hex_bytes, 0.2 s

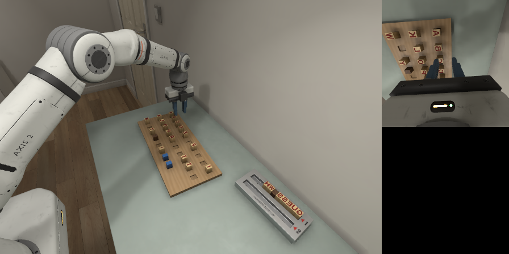R -42 493 685, 0 100 0, 89 0 46, 32. Base. Camera 1417, 1 65 76, 100 -1 0

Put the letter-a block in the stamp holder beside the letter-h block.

9F37838428057F2833B5D800800800
